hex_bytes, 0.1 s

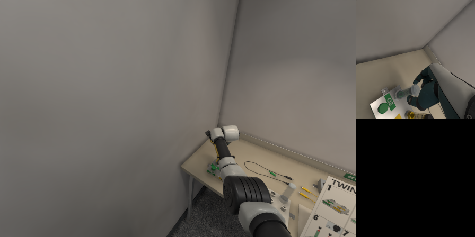R 259 566 618, 2 100 -1, 20 0 98, 20, tips 16 21 125, 16 66 126, 7 45 70, -10 41 62, -22 40 57. Base. Camera 719, 0 49 87, 100 0 0

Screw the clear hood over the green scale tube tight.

800800800800800800D7B7B18338038497DA801800800800800800800800800800800800800
